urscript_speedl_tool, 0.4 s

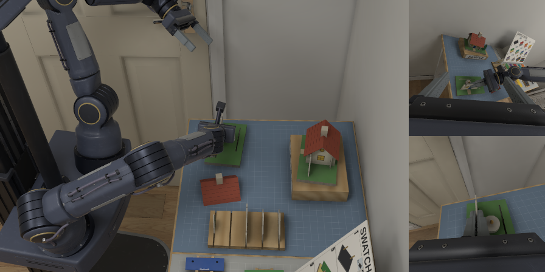R -22 1270 1206, 10 60 79, 98 7 -18, 2. L -73 1042 1345, 65 48 -59, -41 -43 -80, 110. Base. Camera 2136, -4 74 68, 100 6 0

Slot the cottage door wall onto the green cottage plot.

speedl(in_tool([-0.002, 0.005, 0.005, -0.03, 0.02, -0.04]), a=5) # right
rq_move(255) # right
speedl(in_tool([0.000, 0.000, 0.000, 0.00, 0.00, 0.00]), a=5) # left
rq_move(0) # left
set_base([0.000, 0.000, 0.000])
